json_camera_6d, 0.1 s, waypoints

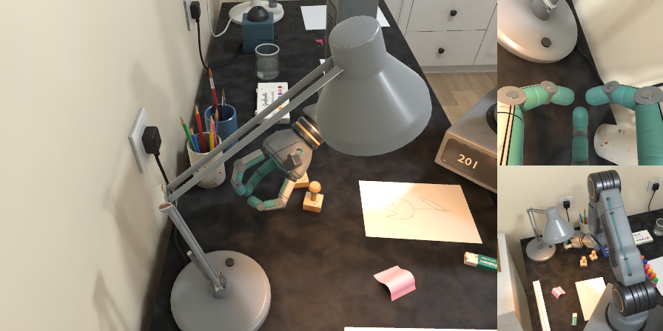R -9 58 715, -69 70 17, -61 -70 38, 16, tips 0 -16 133, 14 8 133, -14 8 133. Camera 624, -5 -72 -69
{"arm": {"position": [-0.009, 0.058, 0.715], "rotation": [-0.383, -0.156, -0.911, -0.611, -0.697, 0.376], "gripper": 0.016, "thumb": [0.000, -0.016, 0.133], "index": [0.014, 0.008, 0.133], "middle": [-0.014, 0.008, 0.133]}}

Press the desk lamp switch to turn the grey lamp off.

{"arm": {"position": [-0.021, 0.110, 0.686], "rotation": [-0.128, 0.022, -0.992, -0.861, -0.499, 0.100], "gripper": 0.015, "thumb": [0.000, -0.016, 0.133], "index": [0.014, 0.008, 0.133], "middle": [-0.014, 0.008, 0.133]}}
